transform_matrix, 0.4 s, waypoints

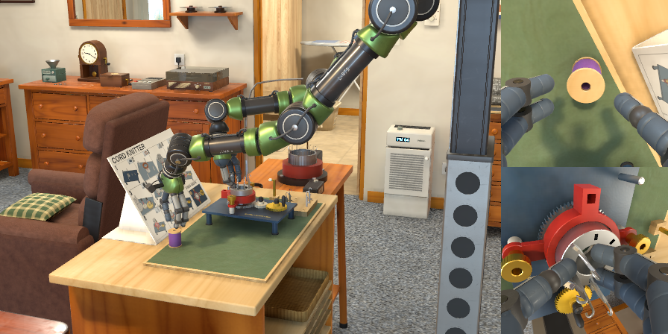R 602 3 150, -17 -39 -90, 10 -92 38, 12, tips 0 -15 145, 12 14 146, -12 14 146. L 700 249 94, -3 2 -100, 82 -57 -3, 52, tips 0 35 146, 12 -34 147, -12 -34 147. Base. Camera -162 1936 795, 33 -90 -28, -94 -34 -1
right matrix: 0.980 0.103 -0.172 0.602 0.028 -0.920 -0.392 0.003 -0.198 0.379 -0.904 0.150; gripper: 0.012; thumb: 0.000 -0.015 0.145; index: 0.012 0.014 0.146; middle: -0.012 0.014 0.146
left matrix: 0.571 0.820 -0.026 0.700 0.821 -0.571 0.018 0.249 -0.001 -0.032 -0.999 0.094; gripper: 0.052; thumb: 0.000 0.035 0.146; index: 0.012 -0.034 0.147; middle: -0.012 -0.034 0.147
base: 0.000 0.000 0.000

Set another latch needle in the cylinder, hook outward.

right matrix: 0.981 0.116 -0.158 0.601 0.045 -0.919 -0.393 0.002 -0.190 0.378 -0.906 0.188; gripper: 0.013; thumb: 0.000 -0.016 0.145; index: 0.012 0.015 0.146; middle: -0.012 0.015 0.146
left matrix: 0.571 0.820 -0.026 0.700 0.821 -0.571 0.018 0.249 0.000 -0.032 -0.999 0.094
